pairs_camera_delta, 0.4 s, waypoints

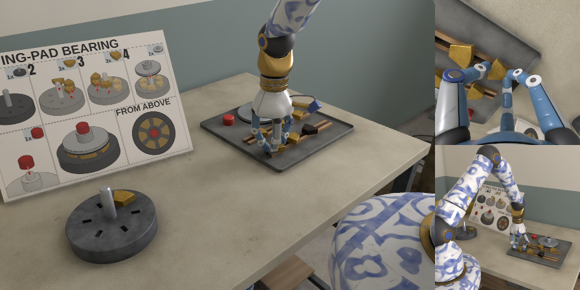R 125 3 841, 3 85 52, -77 35 -53, 18, tips 0 -39 146, 6 2 147, -5 2 147. Base. Camera 479, -3 -85 -53

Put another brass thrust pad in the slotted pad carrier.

position x=-1 y=-17 z=-11 rotation rx=-0.2 ry=-0.8 rz=-0.3 grip=+4 thumb thumb_x=+0 thumb_y=+15 thumb_z=-4 index index_x=-20 index_y=-10 index_z=-14 middle middle_x=+20 middle_y=-11 middle_z=-14 | base forward=+0 left=+0 turn_left=+0.0
